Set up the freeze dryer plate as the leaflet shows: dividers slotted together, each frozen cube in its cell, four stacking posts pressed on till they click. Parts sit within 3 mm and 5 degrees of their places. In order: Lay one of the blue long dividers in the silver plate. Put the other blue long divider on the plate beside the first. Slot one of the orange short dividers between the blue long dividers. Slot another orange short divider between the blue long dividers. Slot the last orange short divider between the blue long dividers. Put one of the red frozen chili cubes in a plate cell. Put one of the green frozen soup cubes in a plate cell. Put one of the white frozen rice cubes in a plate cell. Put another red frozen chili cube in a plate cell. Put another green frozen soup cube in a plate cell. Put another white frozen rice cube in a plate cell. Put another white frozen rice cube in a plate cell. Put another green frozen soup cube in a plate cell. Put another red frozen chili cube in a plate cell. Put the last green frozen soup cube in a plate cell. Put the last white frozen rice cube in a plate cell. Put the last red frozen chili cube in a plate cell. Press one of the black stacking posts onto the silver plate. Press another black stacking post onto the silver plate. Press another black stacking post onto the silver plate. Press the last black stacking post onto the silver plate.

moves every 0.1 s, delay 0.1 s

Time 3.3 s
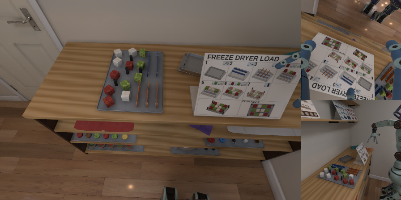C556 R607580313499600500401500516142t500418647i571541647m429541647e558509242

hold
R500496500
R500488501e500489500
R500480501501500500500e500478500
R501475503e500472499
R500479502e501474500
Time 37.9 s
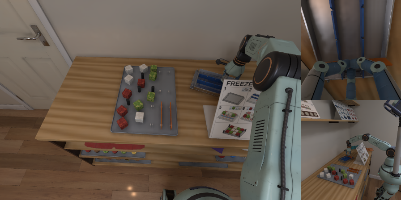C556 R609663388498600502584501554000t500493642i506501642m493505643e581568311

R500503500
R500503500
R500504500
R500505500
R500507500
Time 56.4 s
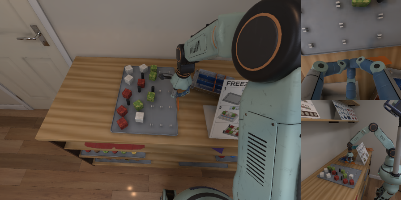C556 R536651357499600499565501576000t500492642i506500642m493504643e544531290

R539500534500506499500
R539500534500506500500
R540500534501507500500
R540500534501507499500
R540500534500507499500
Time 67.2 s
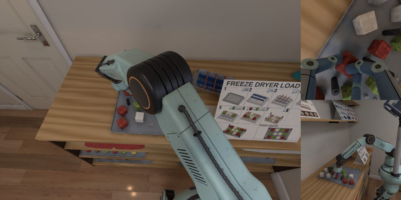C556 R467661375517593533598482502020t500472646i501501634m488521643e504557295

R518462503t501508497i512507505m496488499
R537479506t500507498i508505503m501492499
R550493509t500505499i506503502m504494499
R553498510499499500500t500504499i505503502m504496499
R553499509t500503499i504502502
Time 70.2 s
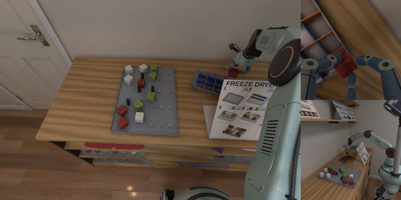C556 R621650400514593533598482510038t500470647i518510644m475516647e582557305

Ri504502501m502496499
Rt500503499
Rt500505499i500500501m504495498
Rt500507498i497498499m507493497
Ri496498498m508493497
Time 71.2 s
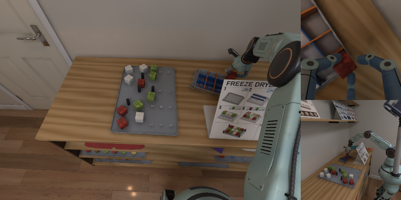C556 R622656400515592537598481509040t500470647i520512645m474516647e583558305

R500515500
R500511500t500504499i501500501m503495499
Ri502501501m502495499
R500501500t500503499m502496499
Ri502501500
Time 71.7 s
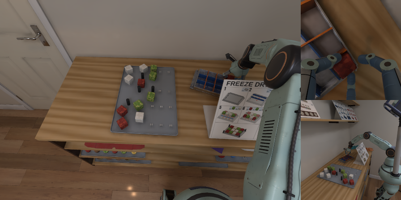C556 R622662400515591538598481509041t500470647i522512646m474516647e583561307

Rm502497499
hold
Rt500504499i499500500m504496499
Rt500502499i499500500m502498499
R500499500t500499500i499500500m501500500
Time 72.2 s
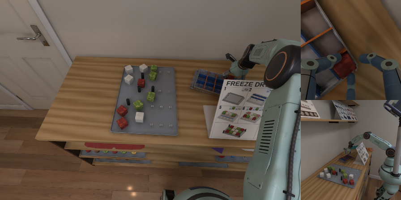C556 R622662400515591538598481509043t500470647i523513646m473516647e583561307

R500497500t500497500i502501500m498501500
R500495500t500496500i505502500m496502500
R500489500t500495500i507503501m495502500
R500481500t500497500i506503501m498501500
R492476500
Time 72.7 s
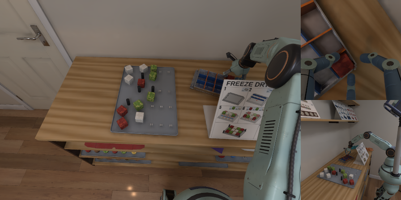C556 R622660400515591538598481509050t500466647i526515646m470518647e583560306

R480475501m501499499
R466482503i501501500
R456492504499499500500
R450500504t500501499
R450501504
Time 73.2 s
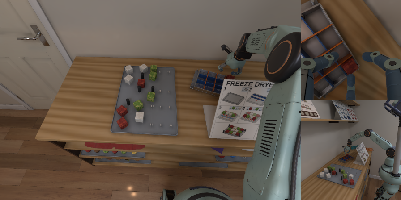C556 R608650401515591538598480509054t500464647i530517647m470518646e575552304

R450501504
R450502504
R450501503499499501500
R450501504
R450501504
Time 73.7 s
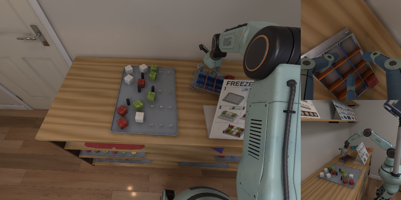C556 R580650403514592537598481510053t500465646i530517647m470518646e562549305

R450502504
R450501503499499500500
R450501504
R450501504
R449502504
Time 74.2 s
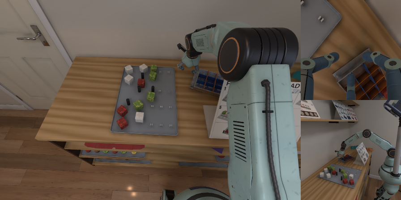C556 R553651405514592536597481511053t500465646i530517647m470518646e548550307

R449502503500499501500
R450501504
R450501504
R450501504499499500500
R452503503
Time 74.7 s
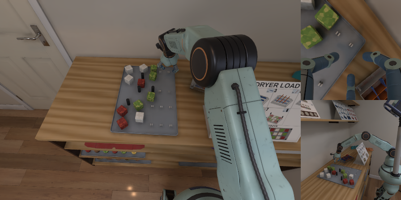C556 R525652408513592536598481512053t500465646i530517647m470518646e535556309

R457506503
R469510502
R483515501
R494513501
hold
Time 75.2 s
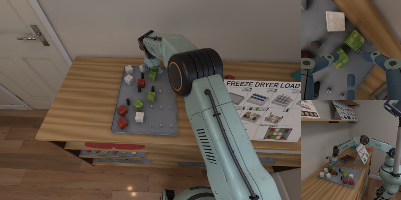C556 R506656409513593535597481513053t500465646i530517647m470518646e525566311

R500501500
hold
hold
hold
R499506501t500498500i502501499m498501500
R499512501i502501499
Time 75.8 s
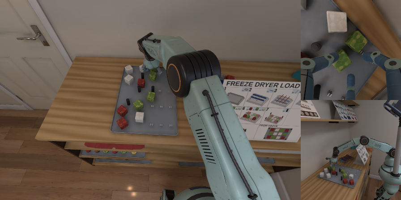C556 R505658409513593535597481513053t500465646i530517647m470518646e524567311

R499515501i501501500
R499513501
R500507501500500501500
R500502500
hold
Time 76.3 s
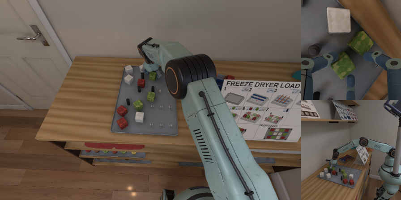C556 R505664409513593535597482513057t500463646i532518647m468519646e524571312

hold
Rt500504500i496497500m504498500
hold
Rt500504500i496497500m504498500
Rt500504500i496498500m504498500
Rt500504500m504498500
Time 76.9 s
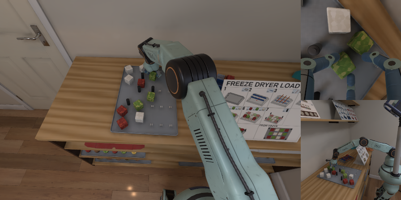C556 R505664409512593535598482513049t500467646i528516647m472517646e524571312

Rt500506499i492496498m507495498
Rt500518493i477487489m523486489
Rt500529485i466480477m535479477
R500498500t500525488i476486484m528480482
R500489500t500521492i493496497m517477489
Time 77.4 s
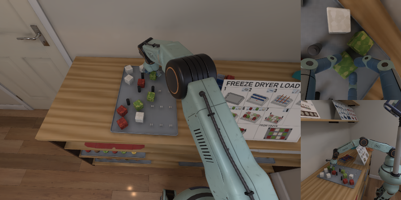C556 R505664409512593535598482513026t500472645i507504638m482520644e524571312

R500477500t500514496i511506511m498475497
R502464500t500510497i516509513m492477500
R507459499499501499500t501509497i515509509m492482500
R524469499t501509497i511507505m496489500
R541485499499500498500t501517493i497498498m512483493
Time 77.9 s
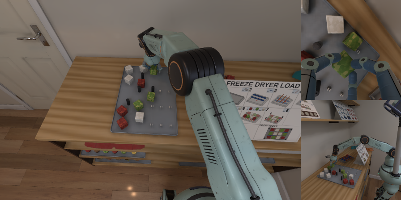C556 R506650409513593535598482513030t500470647i510505641m477516646e525563310

R551494499499500498500t500526487i482490487m529477481
R553498499499501498500t501522490i486491490m525479485
R552500499499501498500t501514495i499499500m516482491
R550500499499501498500t501510497i512507508m506482495
R551500499499501497500t501507498i515509509m501485497
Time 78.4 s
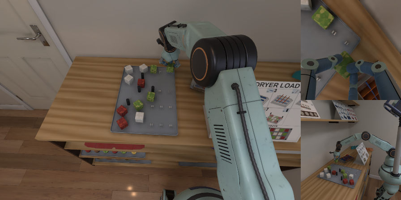C556 R532646409516593533597479512021t500473646i500500634m480519646e538555308

R552500499t501506498i512507506m500488498
R551500499499500498500t500505499i509505504m501491499
R552500498499501497500t500504499i506504503m503494499
R551500498499501497500t500503499i505503502m504496499
R551499499499501498500t500503499i504502501
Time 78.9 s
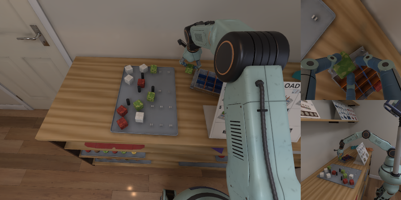C556 R561646408520593531596475511038t500470647i517510644m473515647e550552308

R552500499499501498500t500502499i503502501m504497499
R551500498499500497500m503497499
R552500498499500497500t500503499m504496498
R551500499499501498500t500505499i498499499m506494498
R547501499500501498500t500507498i496497498m508493497
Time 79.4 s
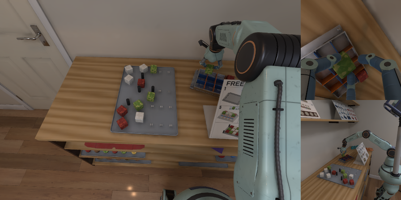C556 R589646407524592529595471511042t500470647i521512646m473516647e563554309

R542503499500501498500t500508498i495497498m509493497
R529508499500500498500t500507498m508493497
R514513500t500506498i499500500m506493497
R505510500500500499500t500504499i502501501m504493498
Rt500503499i504502501m502494498
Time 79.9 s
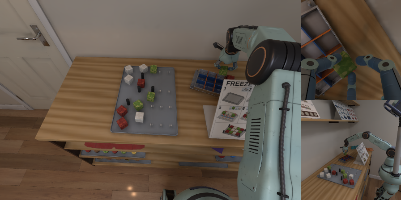C556 R608650406527592529595469511037t500471647i517510644m475517647e571560310

Ri504502501m501495499
Rt500503499i503502501
Rt500504499i501501501m504495499
Rt500507498i497498499m508493497
R500501500t500508498i495497498m509493497
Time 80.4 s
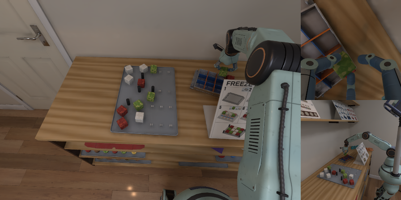C556 R608650406527592529594469511041t500470647i521512646m473516647e572560310

R500509499501499501500t500507498i496498498m508493497
R499517498503498501500t500505498i499500500m505494498
R500519498t500504499i502501501m503494498
R500516499t500503499i504502502m502494499
R500515500m502495499
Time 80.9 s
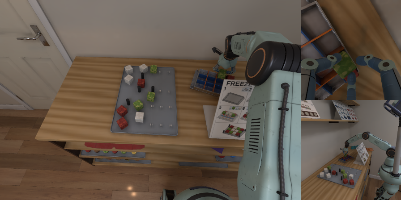C556 R608656406526591532594469511038t500470647i518510644m475516647e572561310

R500514500t500503499i503502501m502496499
R500508500m502497499
Rt500503499i502501500
R500500500501500501500t500504499i500500499m505495498
Rt500505498i497498498m508494497
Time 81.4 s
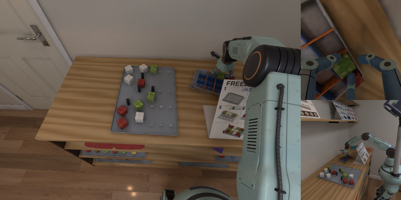C556 R608662406526591532594469511042t500470647i521513646m473516647e573564311

R500500500500500500500t500507498i494496498m510492496
Rt500509497i493496497m512491495
Rt500510497i493496498m511490495
R500500500i497498499m509490496
Rt500506498i500500501m505493498
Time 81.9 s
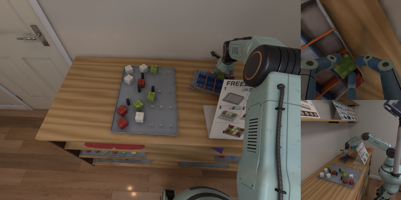C556 R608662406525591532595470511035t500470646i515509643m477517646e573563311

Rt500502499i502501500m501497499
Rt500499500i503502500m499500500
Rt500496500i504502500m497501500
Rt500495500i506503501m496502500
Rt500494500i510506502m494501500
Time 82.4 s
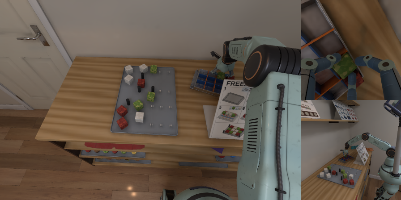C556 R608662406525591532595470511038t500469647i516509643m475518646e573563311

Rt500498500i510506503m495500500
Ri509505502m497499500
Ri506503502
R500498500i503502501m500499500
R500494500i502501501m500498500
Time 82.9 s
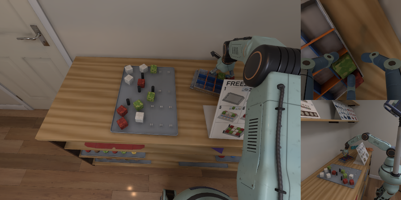C556 R608662406525591532595470511054t500465647i528516646m469519647e573563311

R500485500i501501500
R497477500500499500500m501499500
R485475499499496500500
R471479498497493501500
R459488499496490501500
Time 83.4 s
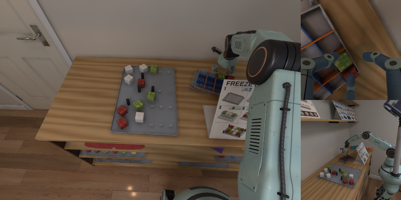C556 R605653406525591532594470514054t500465647i530517646m469517646e571558309

R451496499496488502500
R449501499496487502500
R449501499497487502500
R448501498497487502500
R449501498497487502500
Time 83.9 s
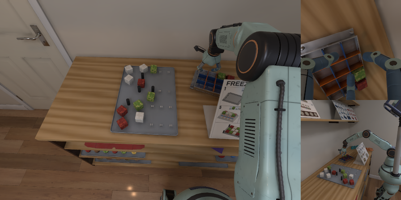C556 R579650405515594531589474537054t500465647i530517646m470517646e561553308

R449501498497486502500
R449501499498486503500
R448501499498487503500
R449501498498487502500
R449501498499486502500
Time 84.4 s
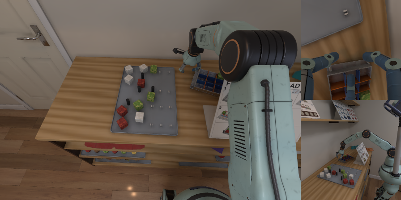C556 R551651404504596529578479559054t500465647i530517646m470517646e550552308

R449501498499486503500
R450501499499487503500
R450502499500487503500
R450502499500487503500
R449501498500487503500
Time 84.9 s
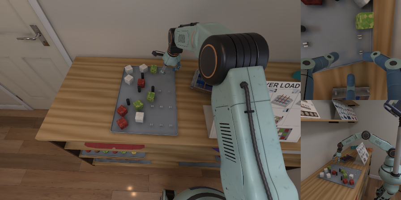C556 R522652403493596527561483577054t500465647i530517646m470517646e540554308

R448501498501486502500
R449500499501486502500
R449501499501487503500
R449502498501487503500
R449501498502487503500
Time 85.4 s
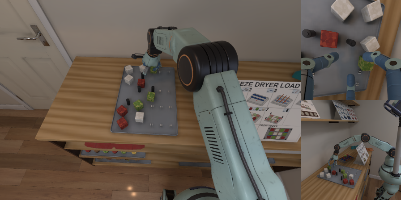C556 R494652402482595525540484590054t500465647i530517646m470517646e529560309

R450501499503487503500
R453503499503488503500
R460507499502489503500
R474512499501493502500
R487516500501497502500
